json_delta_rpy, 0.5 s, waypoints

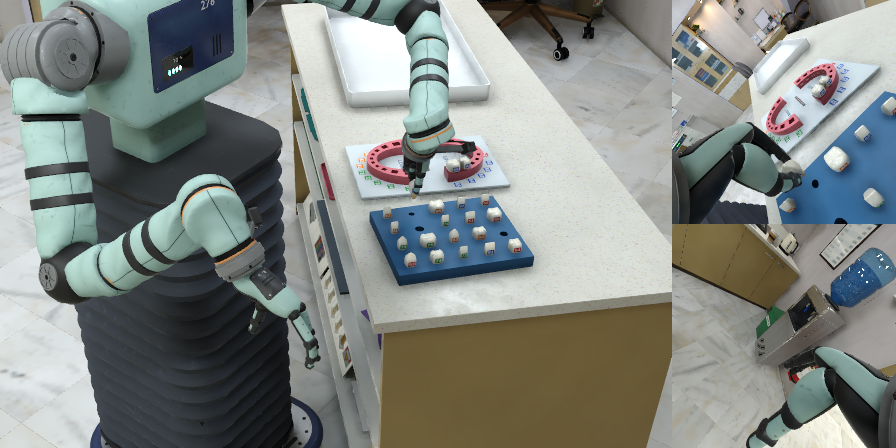R 476 -278 206, -1 0 -100, 100 0 -1, 81, tips 13 -10 103, 18 89 104, 3 90 105. L 318 315 90, 0 0 -100, 76 -65 0, 6, tips 12 -27 105, 13 -53 105, 5 -37 56. Base. Camera 1051 -946 999, -49 66 -57, 81 59 0

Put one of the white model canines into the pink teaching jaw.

{"right": {"position": {"x": -0.4, "y": 0.9, "z": 0.4}}, "left": {"position": {"x": 4.3, "y": 133.4, "z": 13.2}, "rotation": {"roll": -0.3, "pitch": 0.2, "yaw": 19.1}, "grip": 0.00, "thumb": {"thumb_x": 0.6, "thumb_y": -8.2, "thumb_z": -2.0}, "index": {"index_x": 1.0, "index_y": 7.9, "index_z": -2.1}, "middle": {"middle_x": 0.0, "middle_y": 0.0, "middle_z": -2.1}}}
